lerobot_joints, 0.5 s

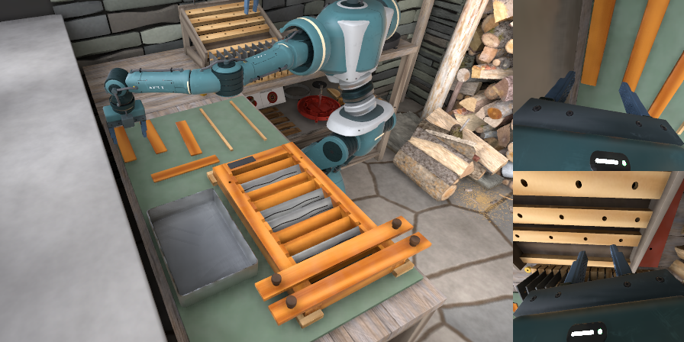R joints 106 6 -91 48 -85 94 -138, 612 -57 1035, 17 1 -99, 0 -100 -1, 42. L joints 86 96 -88 49 100 -82 -62, 270 769 889, 20 -1 -98, -26 -97 -4, 81. Torso joints 319. Base. Camera -688 1092 1544, 56 -51 -66, -67 -74 0
{"right_j1.pos": 105.9, "right_j2.pos": 6.4, "right_j3.pos": -91.0, "right_j4.pos": 48.4, "right_j5.pos": -85.0, "right_j6.pos": 93.6, "right_j7.pos": -137.9, "right_grip.pos": 39, "left_j1.pos": 86.3, "left_j2.pos": 95.9, "left_j3.pos": -87.5, "left_j4.pos": 49.2, "left_j5.pos": 100.0, "left_j6.pos": -82.0, "left_j7.pos": -62.5, "left_grip.pos": 74, "t1.pos": 318.9, "forward.pos": 0.0, "left.pos": 0.0, "turn_left.pos": 0.0}

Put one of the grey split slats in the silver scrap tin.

{"right_j1.pos": 105.9, "right_j2.pos": 6.4, "right_j3.pos": -91.0, "right_j4.pos": 48.4, "right_j5.pos": -85.0, "right_j6.pos": 93.6, "right_j7.pos": -137.9, "right_grip.pos": 39, "left_j1.pos": 83.2, "left_j2.pos": 87.6, "left_j3.pos": -89.6, "left_j4.pos": 43.8, "left_j5.pos": 103.1, "left_j6.pos": -78.1, "left_j7.pos": -60.4, "left_grip.pos": 76, "t1.pos": 318.9, "forward.pos": 0.0, "left.pos": 0.0, "turn_left.pos": 0.0}
